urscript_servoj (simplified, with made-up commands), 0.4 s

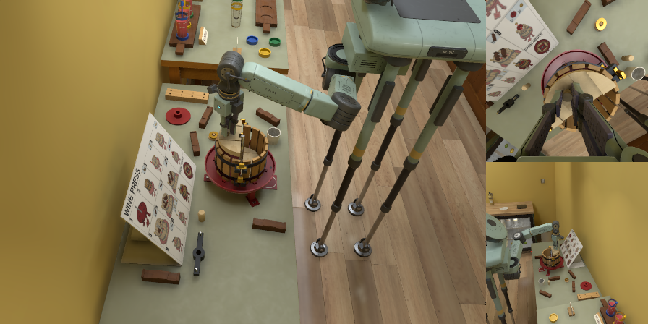R joints -84 107 72 89 73 107 30, 637 309 261, 0 0 -100, -65 -76 0, 15. Torso joints 617. Base. Camera 623 1274 1180, -3 -67 -74, -100 -2 6
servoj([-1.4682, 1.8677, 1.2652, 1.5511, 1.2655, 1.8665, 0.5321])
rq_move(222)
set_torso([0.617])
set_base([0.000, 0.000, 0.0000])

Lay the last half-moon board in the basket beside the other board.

servoj([-1.4963, 1.8810, 1.3280, 1.5927, 1.2460, 1.7928, 0.5267])
rq_move(255)
